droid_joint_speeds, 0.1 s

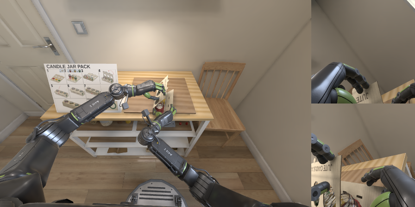R joints 18 -5 -52 96 -66 -91 138, 517 -29 67, 92 9 -37, 16 -97 16, 88, tips 15 -5 124, 24 98 126, 7 98 125, -10 40 66, -22 39 59. L joints 55 36 -57 92 -56 33 119, 530 -6 159, 21 -70 -69, -19 66 -73, 32, tips 15 -23 124, 24 -71 126, 7 -70 125, -10 -40 66, -22 -39 59. Torso joints 343. Base. Head 2 46. Camera 102 4 533, 70 2 -72, 4 -100 0

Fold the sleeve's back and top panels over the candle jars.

[0.01, -0.15, 0.02, -0.08, -0.04, -0.16, 0.11, 0.17, 0.000, 0.030, 0.000, 0.000, -0.020, 0.000, 0.000, -0.020, 0.000, 0.000, 0.000, 0.000, 0.000, 0.000, 0.000, -0.03, 0.13, 0.11, 0.01, 0.14, 0.23, -0.12, 0.70, 0.000, 0.000, 0.000, 0.000, 0.000, 0.000, 0.000, 0.000, 0.000, 0.000, 0.000, 0.000, 0.000, 0.000, 0.000, 0.001, 0.000, 0.000, 0.00, 0.00, 0.00]
